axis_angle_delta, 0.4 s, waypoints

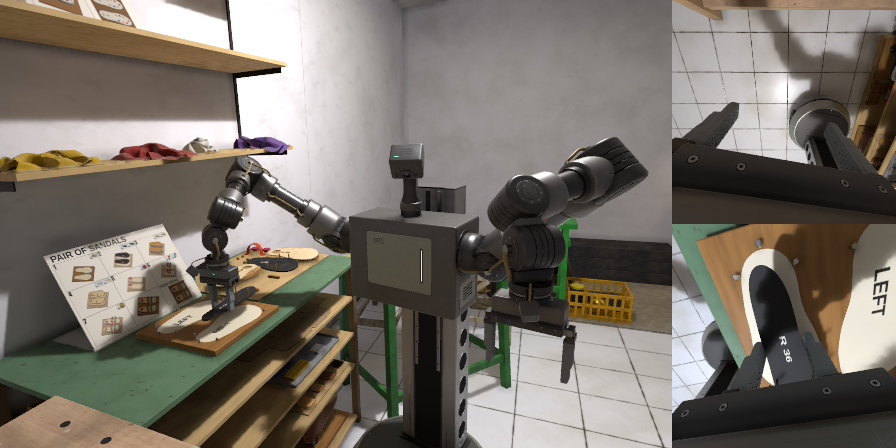R 475 -397 80, 0 0 -100, 23 -97 0, 48. L 457 439 161, 0 0 -100, 0 -100 0, 110. Base. Camera 1158 599 568, -76 -61 -22, -62 78 -5

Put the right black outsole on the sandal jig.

right position: 1.9 1.0 -2.8; rotation: 0.04 -0.81 -0.58 0.9; gripper: 4.0
left position: -0.1 0.0 0.0
base: 0.0 0.0 0.0
